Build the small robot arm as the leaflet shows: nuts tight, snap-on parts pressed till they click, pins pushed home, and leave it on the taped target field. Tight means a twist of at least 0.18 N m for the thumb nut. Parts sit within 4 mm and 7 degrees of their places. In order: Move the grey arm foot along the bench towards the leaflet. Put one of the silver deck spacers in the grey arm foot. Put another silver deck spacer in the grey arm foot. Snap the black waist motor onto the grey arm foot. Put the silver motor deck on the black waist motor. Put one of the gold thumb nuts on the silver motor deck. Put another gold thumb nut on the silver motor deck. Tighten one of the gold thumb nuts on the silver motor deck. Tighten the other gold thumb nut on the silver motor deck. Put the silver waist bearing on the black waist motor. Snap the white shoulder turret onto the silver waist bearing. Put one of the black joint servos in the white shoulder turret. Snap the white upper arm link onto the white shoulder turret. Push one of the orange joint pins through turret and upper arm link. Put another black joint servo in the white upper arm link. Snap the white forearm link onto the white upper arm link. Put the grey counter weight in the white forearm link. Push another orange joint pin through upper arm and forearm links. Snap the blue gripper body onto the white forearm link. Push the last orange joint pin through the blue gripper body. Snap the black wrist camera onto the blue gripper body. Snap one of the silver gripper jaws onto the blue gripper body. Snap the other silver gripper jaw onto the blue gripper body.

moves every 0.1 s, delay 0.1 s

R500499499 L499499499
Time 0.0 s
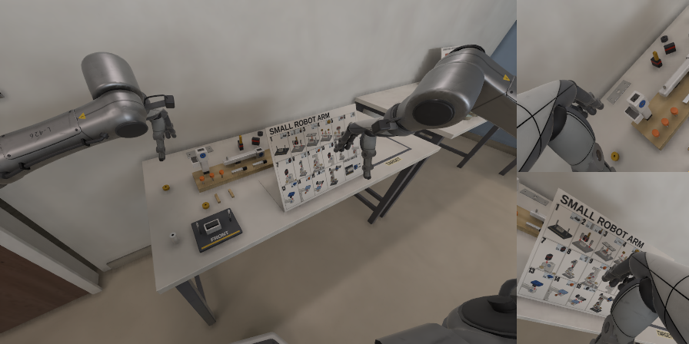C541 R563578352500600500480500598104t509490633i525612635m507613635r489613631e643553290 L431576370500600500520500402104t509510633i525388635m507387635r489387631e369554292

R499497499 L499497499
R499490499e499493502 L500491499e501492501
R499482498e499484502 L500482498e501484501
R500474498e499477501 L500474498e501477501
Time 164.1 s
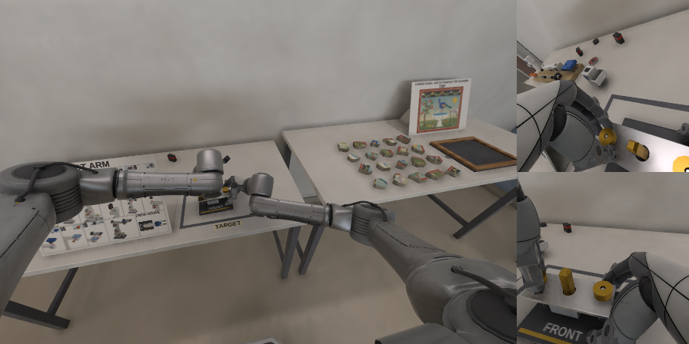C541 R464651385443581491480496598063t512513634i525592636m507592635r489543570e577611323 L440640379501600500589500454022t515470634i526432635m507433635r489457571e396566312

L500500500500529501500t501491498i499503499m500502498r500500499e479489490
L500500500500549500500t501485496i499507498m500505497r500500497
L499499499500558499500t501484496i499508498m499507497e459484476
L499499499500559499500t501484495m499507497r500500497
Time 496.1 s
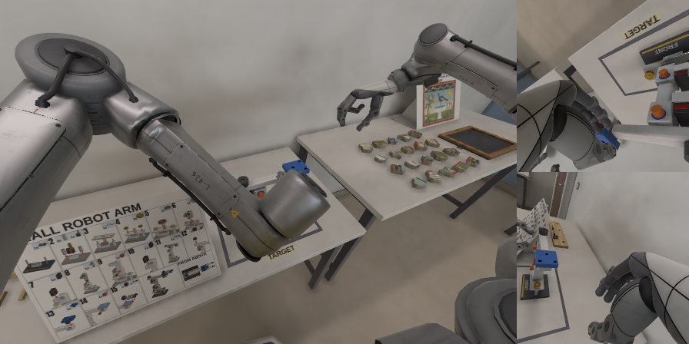C541 R575570391477596485407482531038t514523634i525578635m507577636r489543572e629537309 L515584341481526595431428505027t515470635i525428636m507428636r489456571e432519319

L455466510483508492500
L455466511483508493500
L455466511483507494500
L453466511482507495500
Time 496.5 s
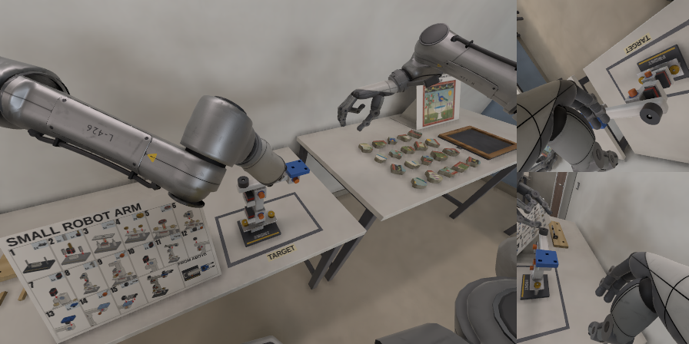C541 R576570391477596485407482531038t514523634i525578635m507577636r489543572e630537309 L498572345495549587425440529043t514479635i525420636m507420636r489456571e398511305

L451467511481507496500
L449469508482507497500
L446473503482507499500
L446484493485506500500
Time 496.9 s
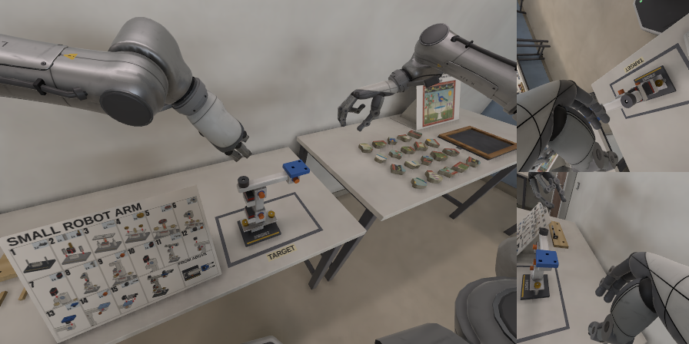C541 R576570391477596486407482531038t514523634i525578635m507577636r489543572e630537309 L479560349507568573427454550043t514479635i525420636m507420636r489456571e381502288

L448498483491504500500
L455514474e469512469
L467526467e473510469
L479532466e480510475
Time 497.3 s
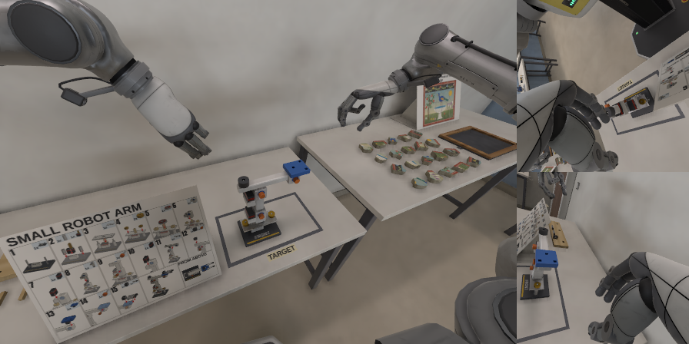C541 R576570391477596485407482531038t514523634i525578635m507577636r489543572e630537309 L459559343512577562430462561043t514479635i525420636m507420636r489456571e369507276

L488532470
L494526477
L497520482
L498513487
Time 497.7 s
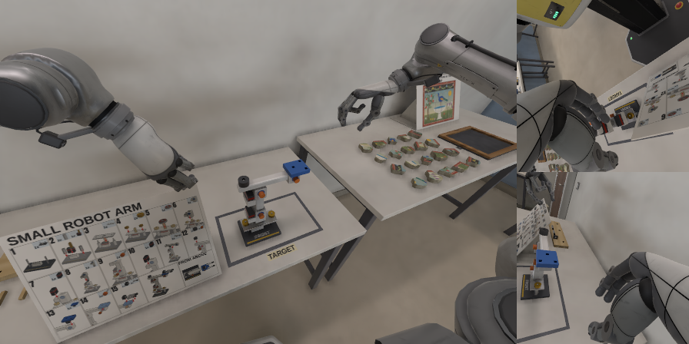C541 R576570391477596485407482531038t514523634i525578635m507577636r489543572e630537309 L453571331511577562430462560043t514479635i525420636m507420636r489456571e362510267

hold
hold
hold
hold
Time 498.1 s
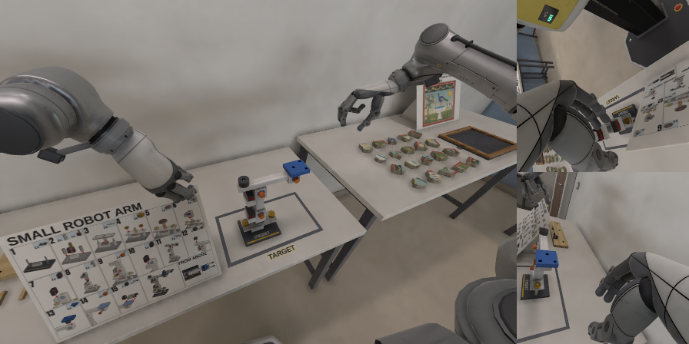C541 R576570391477596485407482531038t514523634i525578635m507577636r489543572e630537309 L453575328511578562430462560043t514479635i525420636m507420636r489456571e360512266

B503501496
B513502486
L499500499 B525503474
B532504467
B529504469
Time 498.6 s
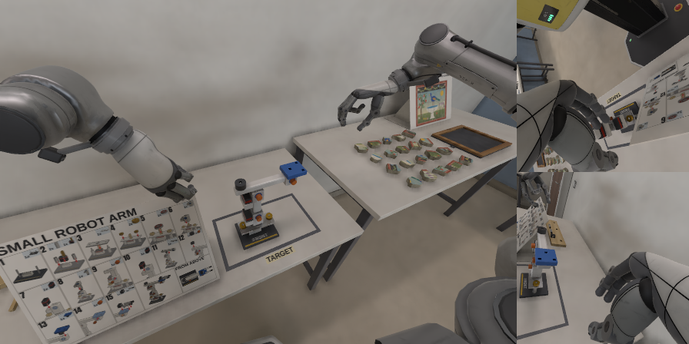C541 R576570392477596486407482531038t514523634i525578635m507577636r489543572e629538311 L453575329511577562430462560043t514479635i525420636m507420636r489456571e360512268

B518503481
hold
hold
hold
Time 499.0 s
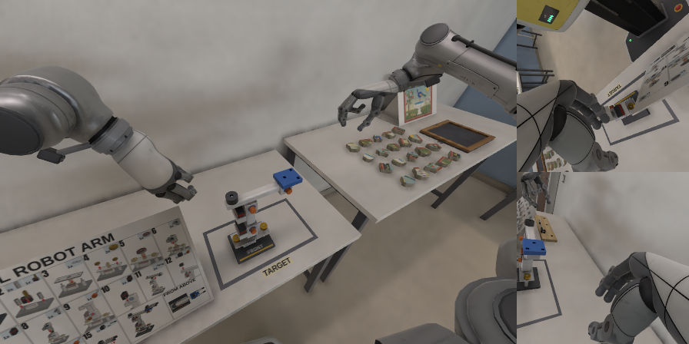C541 R576571390477596485407482531038t514523634i525578635m507577636r489543572e630537306 L453575327511578561430462561043t514479635i525420636m507420636r489456571e361511264

hold
hold
hold
hold
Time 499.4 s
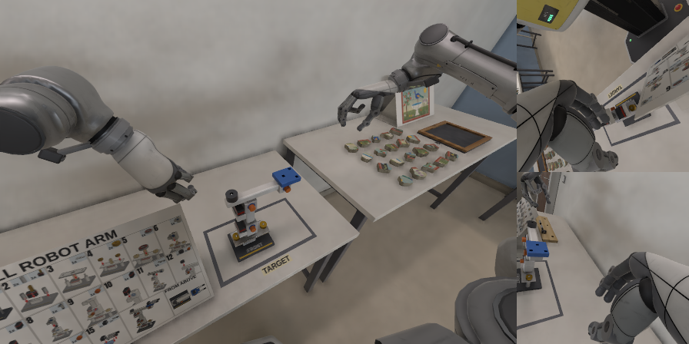C541 R576570391477596485407482531038t514523634i525578635m507577636r489543572e630537309 L453575329511578562430462560043t514479635i525420636m507420636r489456571e360512266

hold
hold
hold
L487501503498501500500
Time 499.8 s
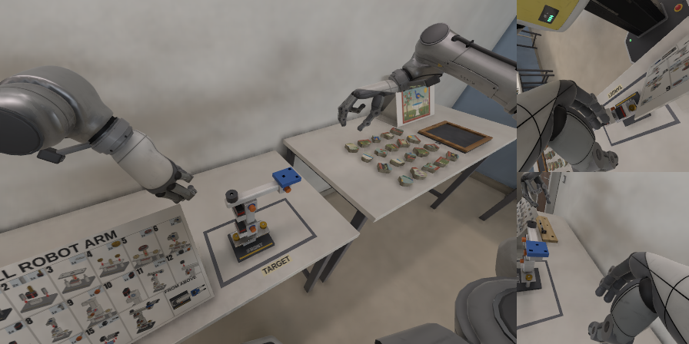C541 R576570391477596486407482531038t514523634i525578635m507577636r489543572e630537309 L453575328511578562430462560043t514479635i525420636m507420636r489456571e360512266

R499499499 L473501507496502500500
L459502509494503501500
L451503510492503501500
L445505511490503502500e494508493
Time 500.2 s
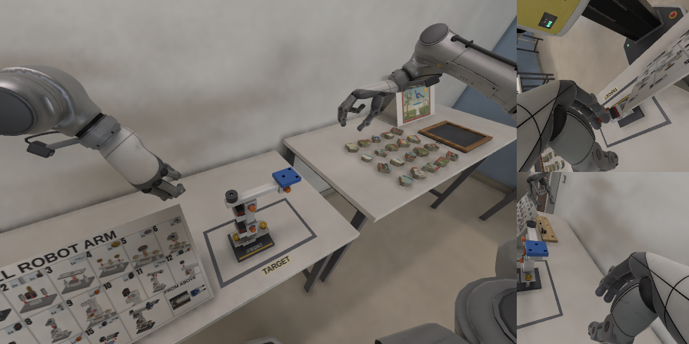C541 R576570391477596485407482531038t514523634i525578635m507577636r489543572e630537309 L443576331513581558432465564043t514479635i525420636m507420636r489456571e358514262

L442507511489504503500e496507497
L441510508489505503500e497509501
L442513505489505503500e498510504
L442517501488504504500e499510506
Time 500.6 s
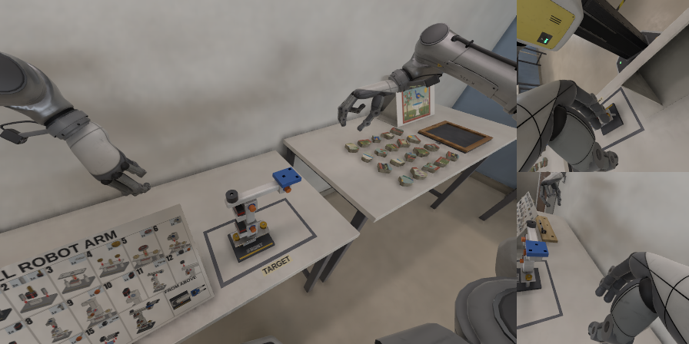C541 R576570391477596486407482531038t514523634i525578635m507577636r489543572e630537309 L421579334514588545437473573043t514479635i525420636m507420636r489456571e355518259

L444520497488504505500e499511507
L448525491488505505500e499512507
L453529486488505505500e498514506
L458534479488505505500e497515503
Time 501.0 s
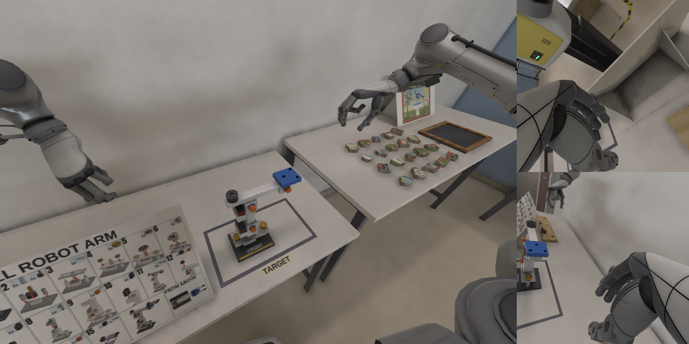C541 R576570391477596486407482531038t514523634i525578635m507577636r489543572e630537309 L398587333513595529443483580043t514479635i525420636m507420636r489456571e354522260

L463538475489505506500e497514502
L467542473489505506500e497516503
L471544475490504506500e498516505
L476547478490504506500e499520509
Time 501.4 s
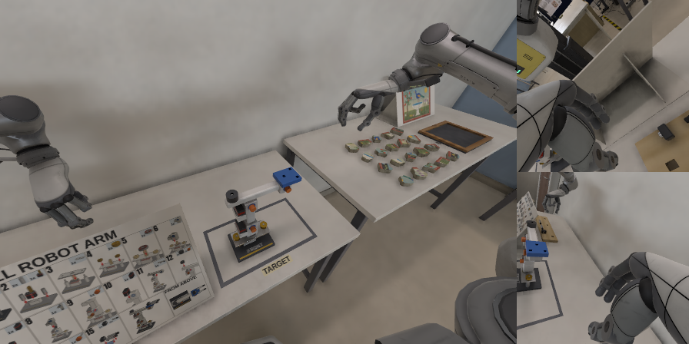C541 R576570391477596486407482531038t514523634i525578635m507577636r489543572e630537309 L383602324509599513450493586043t514479635i525420636m507420636r489456571e352528260

L481548482491504505500e501521513
L488544488493504504500e503521517
L494539494495503504500e504521517
L498531497e504516515
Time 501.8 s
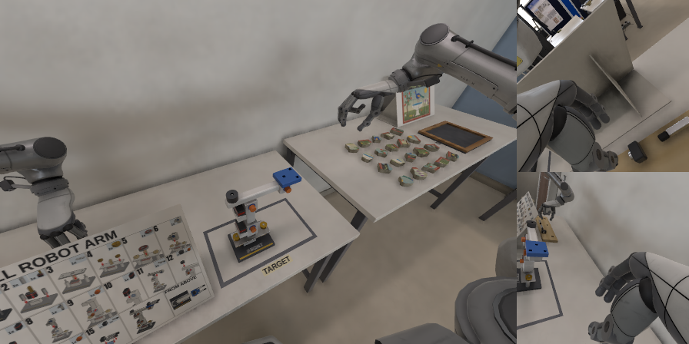C541 R576570391477596486407482531038t514523634i525578635m507577636r489543572e630537309 L374622316504600500455502589043t514479635i525420636m507420636r489456571e352536263

L500523498e503512510
L500512498
L500503499
L500498499500500500500
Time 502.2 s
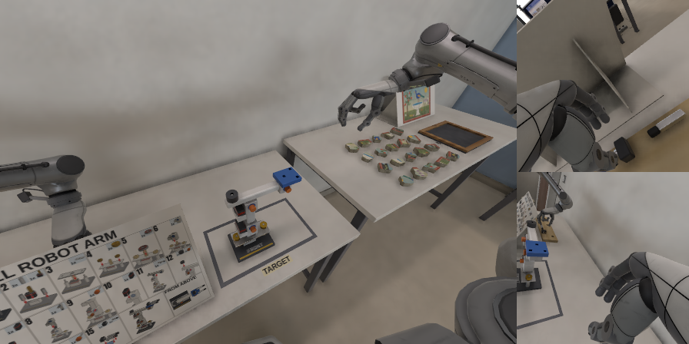C541 R576570391477596485407482531038t514523634i525578635m507577636r489543572e630537309 L374632315501600498456503590043t514479635i525420636m507420636r489456571e353540267

hold
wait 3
L500500499
L500500500
hold
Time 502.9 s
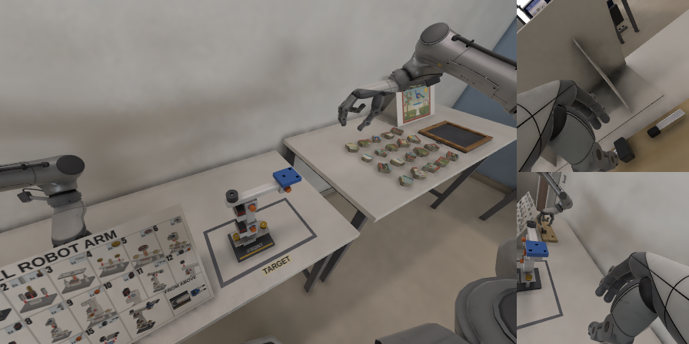C541 R576570391477596485407482531038t514523634i525578635m507577636r489543572e630537309 L374632315501600498456503590043t514479635i525420636m507420636r489456571e353540267

hold
hold
L501510499500499500500
L501520499
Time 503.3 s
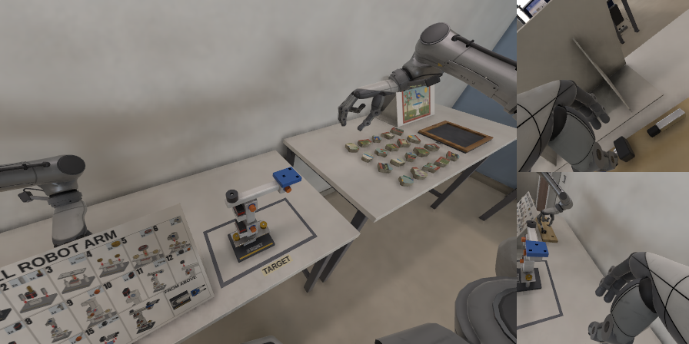C541 R576570391477596485407482531038t514523634i525578635m507577636r489543572e630537309 L374632316501600498456503590043t514479635i525420636m507420636r489456571e353541267

L500527499500499500500
L499527499
L500523498
L501517498t501495500i500502500m500503500
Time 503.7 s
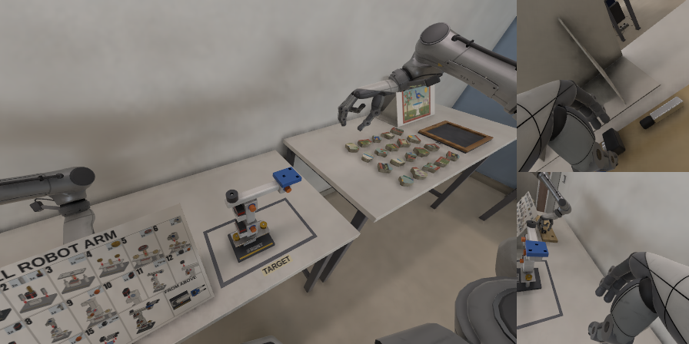C541 R576570391477596485407482531038t514523634i525578635m507577636r489543572e630537309 L374643316502600497454503589043t514479635i525420636m507420636r489456571e354546269

L500509499t501492500i500506500m500506500
hold
Lt501494500i500506500m500506500
Lt500499500i500506500m500506500
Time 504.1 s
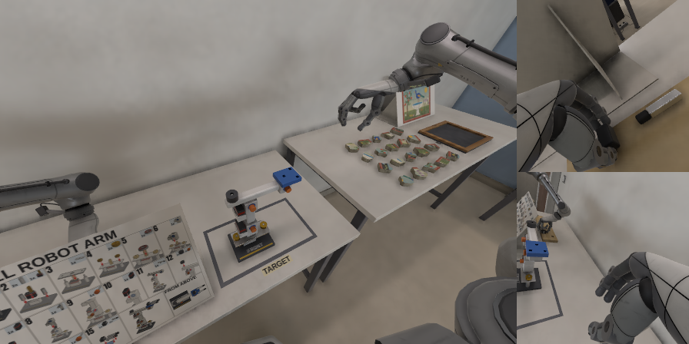C541 R576570391477596485407482531038t514523634i525578635m507577636r489543572e630537309 L374646316501600498454503589032t515473635i525425636m506425636r489456571e354549270

Lt500497499i500501499m500502499
Lt501490498i500503499m500503498r500500499
Lt502482495i499505498m500505497r500500497
L500498499t502479494i499508498m500508497
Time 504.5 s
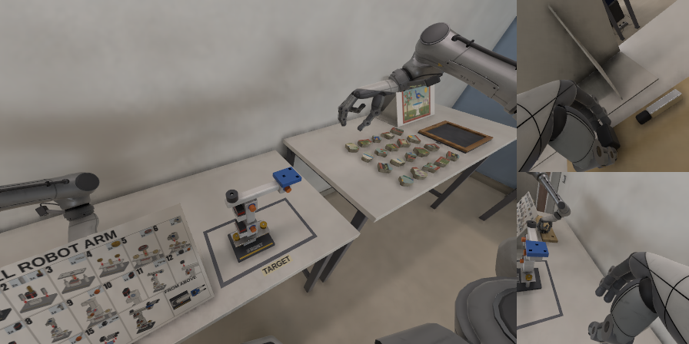C541 R576570391477596485407482531038t514523634i525578635m507577636r489543572e630537309 L374646316501600498454503589030t515473635i526426635m507426636r489456570e354549270

L500494499t502481495i499509498m500509497r500500497
L500489498t502482495r500500497e501492501
L500484498t501482495r500500497
L500481499t501482495r500500497
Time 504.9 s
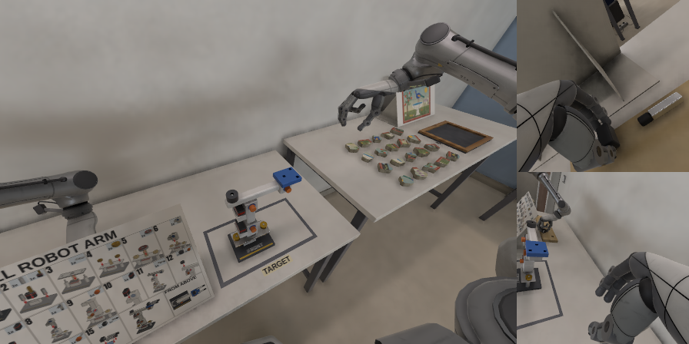C541 R576570391477596485407482531038t514523634i525578635m507577636r489543572e630537309 L374644316501600498455503589029t515471634i526426635m507426635r489456566e354548270

L500481499t501482495r500499497
L500483500t501482495r500499497
L500490499t501482495r500499497
Lt502482495
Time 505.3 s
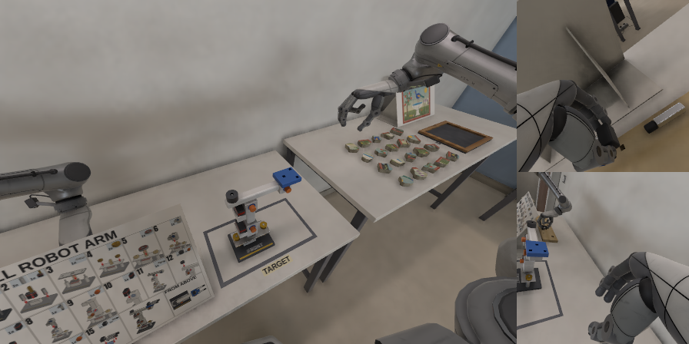C541 R576570391477596485407482531038t514523634i525578635m507577636r489543572e630537309 L374637316501600498455503589029t515471634i526426635m507426635r489455563e353544268

Lt502482495r500499498
Lt502482495
L500497500t502482495r500499499
L504488502t502482495
L510478505t502482495
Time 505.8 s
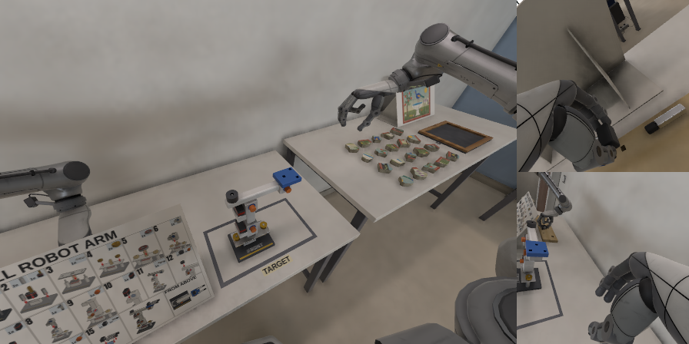C541 R576570391477596485407482531038t514523634i525578635m507577636r489543572e630537309 L374636316501600498455503589029t515471634i526426635m507426635r489454560e353543268

L522472512t502482495
L533470518t502482495e511489519
L541470524t502482495e515489525
L544471525t502482495e517491527
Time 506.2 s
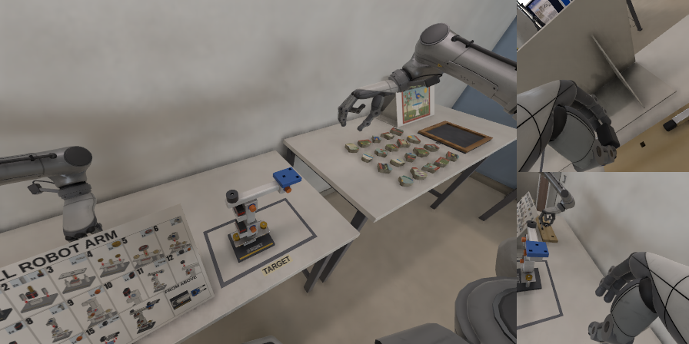C541 R576570391477596486407482531038t514523634i525578635m507577636r489543572e630537309 L382626321501600498454502589029t515471634i526426635m507426635r489454560e355539271

L545471525t502482495e519492528
L544471525501500499500t502482495e521491529
L545472525t502482495e523492530
L546473525t502482495e525493530
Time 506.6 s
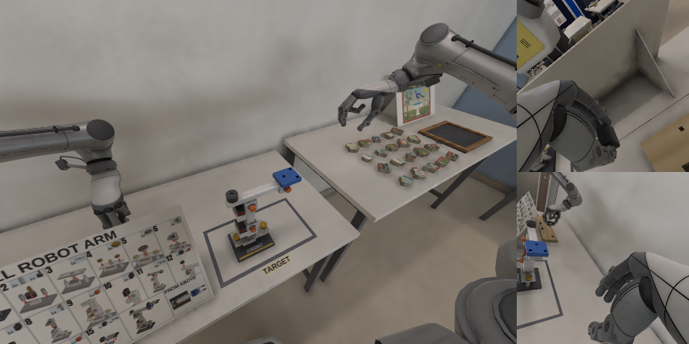C541 R576570391477596485407482531038t514523634i525578635m507577636r489543572e630537309 L400614331501600498455502589029t515471634i526426635m507426635r489454560e362534282

L547473523t502482495e527493530
L548473521500500499500t502482495e529492529
L549474518t502482495e530492528
L550475516t502482495e531492526
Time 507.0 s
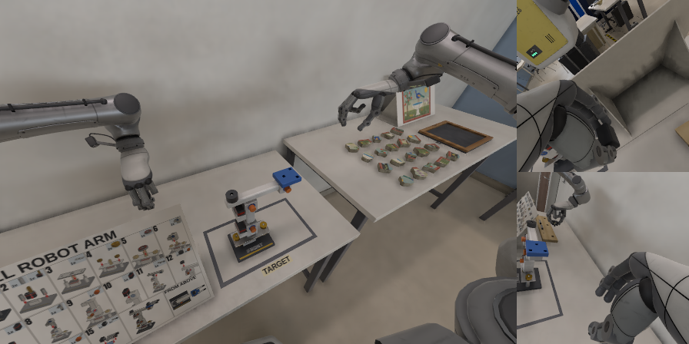C541 R576570391477596485407482531038t514523634i525578635m507577636r489543572e630537309 L420603341502600498455502589029t515471634i526426635m507426635r489454560e373531293

L551475514501500499500t502482495e532492525
L551476511t502482495e533492523
L552477509t502482495e534491521
L553477507t502482495e535492520
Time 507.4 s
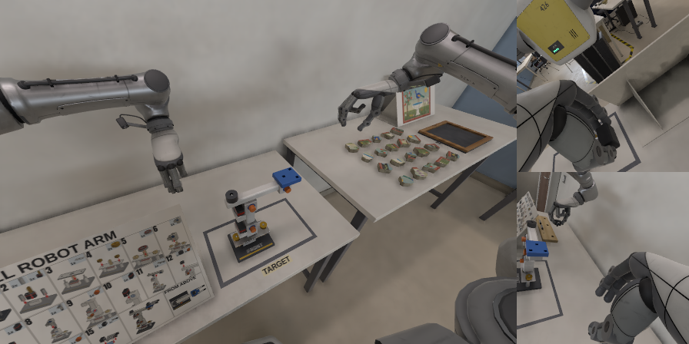C541 R576570391477596485407482531038t514523634i525578635m507577636r489543572e630537309 L441593348502600498455502589029t515471634i526426635m507426635r489454560e385526303

L554478505501500499500t502482495e536492519
L554479502t502482495e537492517
L555480500t502482495e539493516
L555480499t502483495e540493514
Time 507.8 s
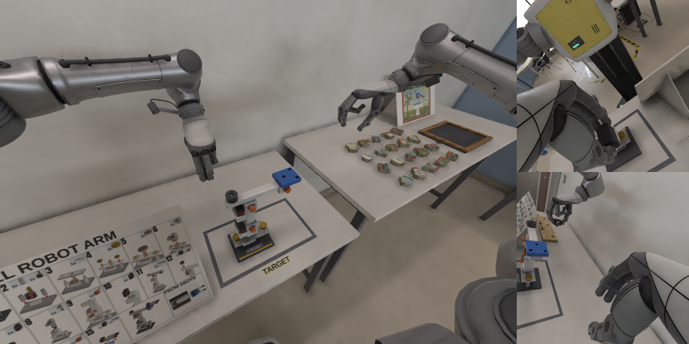C541 R576570390477596485407482531038t514523634i525578635m507577636r489543572e630537308 L463585350502600499455502589029t515471634i526426635m507426635r489454560e400522310

L555481498501500498500t502483496e541493513
L555481497t502483496e541494511
L556482496t502482496e544498511
L556483496t502482495e544506511
